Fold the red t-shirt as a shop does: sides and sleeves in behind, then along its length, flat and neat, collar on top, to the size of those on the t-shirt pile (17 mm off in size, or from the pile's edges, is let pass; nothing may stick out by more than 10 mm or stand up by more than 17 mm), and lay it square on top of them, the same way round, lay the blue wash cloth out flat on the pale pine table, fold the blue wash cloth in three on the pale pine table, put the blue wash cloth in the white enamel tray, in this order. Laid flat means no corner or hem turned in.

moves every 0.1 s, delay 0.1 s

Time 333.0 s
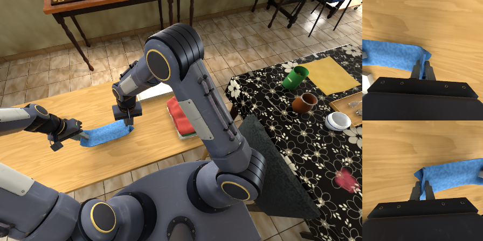C561 R439668338479597491410477464012e498553316 L394668320521597509410523464012e398549269

hold
hold
R501500499
R502499500 L501498500
R503495505 L503495505
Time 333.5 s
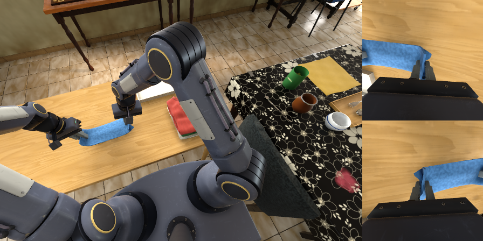C561 R439667338479597491410477464012e498553316 L394667320521597509410523464012e399548269

R505491510501500500500 L505491510
R507488514 L506488514
R508487515 L507486515501500500500
R509485517501500501500 L508485517
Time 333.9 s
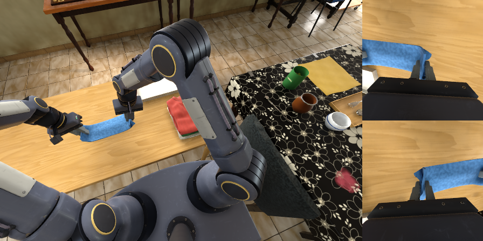C561 R441664343479597492410478464012e500552316 L396663324521597508410522464012e400547270

R510485518 L509485519501500501500
R511485520 L510485520501500501500
R511486521501500500500 L510486521
R512487522 L512487522501500500500
